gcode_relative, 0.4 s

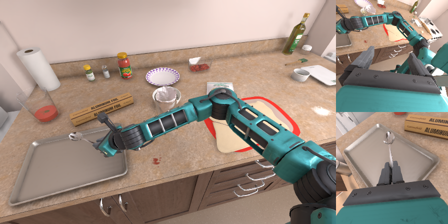R 659 -112 999, 79 16 -59, 18 -98 -2, 10. L 271 52 1277, 6 -88 -46, -94 -20 26, 94. Camera 255 41 1499, 38 -60 -70, -85 -52 -1

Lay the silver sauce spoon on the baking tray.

T1 G91 G1 X14.8 Y8.2 Z-51.8 A-0.7 B-0.8 C0.6 S0.0
T2 G91 G1 X0.0 Y0.1 Z0.0
